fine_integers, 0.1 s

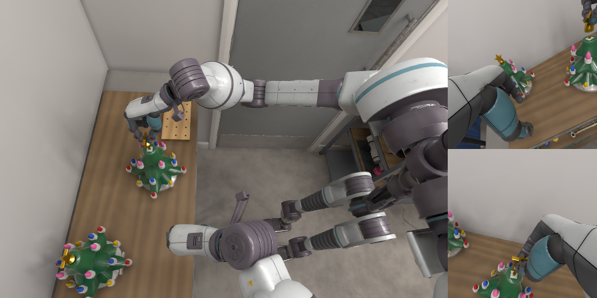R 741 -225 305, 12 24 -96, 96 -29 5, 0, tips 21 44 153, 25 66 154, 9 56 78. L 621 83 275, 0 -7 -100, -100 9 0, 30, tips 22 -23 153, 22 -93 155, 9 -54 93. Base. Camera 614 178 995, -14 -44 -88, -99 12 10
74117,-22451,30462,-24031,-17948,-3687,0,2066,4392,15268,2484,6622,15449,878,5619,7834,62071,8295,27489,20875,-22778,820,2992,2173,-2313,15331,2177,-9269,15473,879,-5422,9274,0,0,0

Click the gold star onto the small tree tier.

73203,-22213,29760,-23959,-17926,-3540,0,2435,5790,14863,2682,5213,14903,880,5620,7823,62140,8262,27466,20881,-22782,809,3022,2165,-2261,15332,2166,-9260,15473,878,-5429,9292,0,-4,0
